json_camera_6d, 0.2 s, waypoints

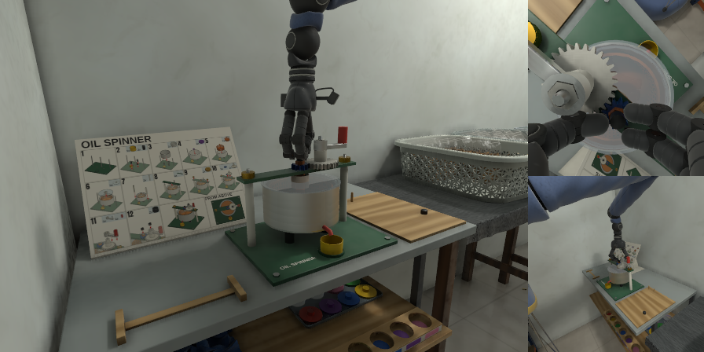R 89 -44 742, 0 98 21, -40 19 -90, 14, tips 0 -19 158, 15 18 160, -15 18 160. Base. Camera 353, -4 -97 -25
{"arm": {"position": [0.089, -0.044, 0.742], "rotation": [0.917, 0.082, -0.389, -0.398, 0.194, -0.897], "gripper": 0.014, "thumb": [0.000, -0.019, 0.158], "index": [0.015, 0.018, 0.160], "middle": [-0.015, 0.018, 0.160]}, "base": [0.000, 0.000, 0.000]}

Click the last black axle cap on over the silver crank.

{"arm": {"position": [0.088, -0.063, 0.737], "rotation": [0.917, 0.082, -0.389, -0.398, 0.194, -0.897], "gripper": 0.014, "thumb": [0.000, -0.019, 0.158], "index": [0.015, 0.018, 0.160], "middle": [-0.015, 0.018, 0.160]}, "base": [0.000, 0.000, 0.000]}
